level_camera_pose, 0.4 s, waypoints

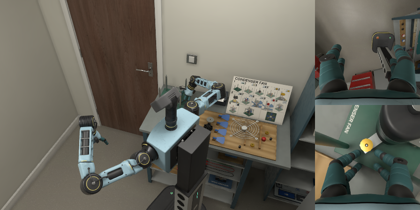R 165 1420 1559, -41 91 -5, -11 0 99, 29, tips 19 -22 131, 19 23 131, -19 22 131, -19 -22 131. L -389 1143 867, 0 100 0, 64 0 77, 112, tips 19 66 131, 19 -66 131, -19 -66 131, -19 66 131. Base. Camera 1457, -2 69 73, 100 4 0
R541855640459591495489500599029t500500500i500500500m500500500r500500500 L403786467500600500564500577112t500500500i500500500m500500500r500500500 B500500500

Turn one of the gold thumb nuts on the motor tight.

R540855642459591495489500599028
